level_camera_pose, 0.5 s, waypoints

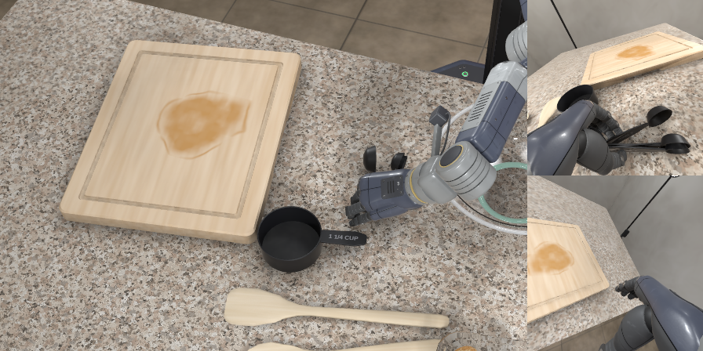R -179 1008 1338, 0 100 0, -93 0 -36, 96, tips 15 -12 123, 21 106 124, 4 106 125, -13 107 122, -28 104 102. L 65 1239 867, -4 94 34, 100 5 -2, 20, tips 13 -25 125, 21 -60 125, 4 -60 125, -13 -86 122, -29 -93 108. Camera 1264, -9 80 60, 99 11 0
R455752584500600500407500464096t500500500i500500500m500500500r500500500l500500500 L516810467496594534600505498020t500500500i500500500m500500500r500500500l500500500

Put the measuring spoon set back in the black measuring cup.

L516810467496594534600505498013t501493500
